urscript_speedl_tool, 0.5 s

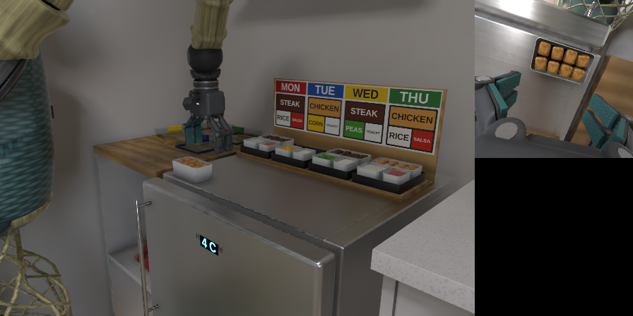R -78 247 969, 1 100 1, -68 0 74, 112. Base. Camera 315, 0 27 96, 100 1 0

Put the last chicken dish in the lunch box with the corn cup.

speedl(in_tool([0.098, 0.001, 0.015, 0.00, 0.00, 0.00]), a=5)
rq_move(0)
set_base([0.000, 0.000, 0.000])
